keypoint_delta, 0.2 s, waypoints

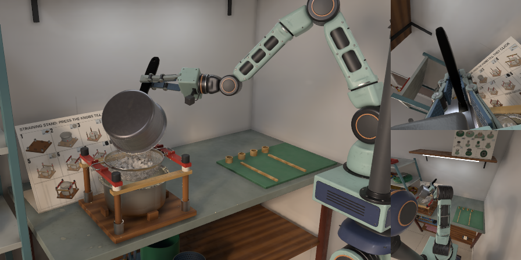R -156 290 1375, -96 2 27, 20 73 66, 18. Base. Camera 1551, 0 32 95, 100 -1 0

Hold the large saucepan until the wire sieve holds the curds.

R500498499504514512497488488 B500499500
